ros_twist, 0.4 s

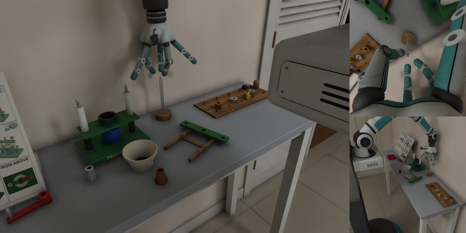R 667 81 1028, 0 0 -100, 100 2 0, 31, tips 0 -24 147, 113 -37 129, 14 19 147, -14 18 147, -113 -37 129. Base. Camera -6 458 1288, 74 -46 -49, -55 -83 -4

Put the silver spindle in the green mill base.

twist: {linear: {x: 0.000, y: 0.000, z: -0.015}, angular: {x: 0.00, y: 0.00, z: 0.00}}
gripper: {position: 0.031}
thumb: {thumb_x: 0.000, thumb_y: 0.000, thumb_z: 0.000}
index: {index_x: 0.000, index_y: 0.000, index_z: 0.000}
middle: {middle_x: 0.000, middle_y: 0.000, middle_z: 0.000}
ring: {ring_x: 0.000, ring_y: 0.000, ring_z: 0.000}
little: {little_x: 0.000, little_y: 0.000, little_z: 0.000}
cmd_vel: {linear: {x: 0.000, y: 0.000}, angular: {z: 0.000}}
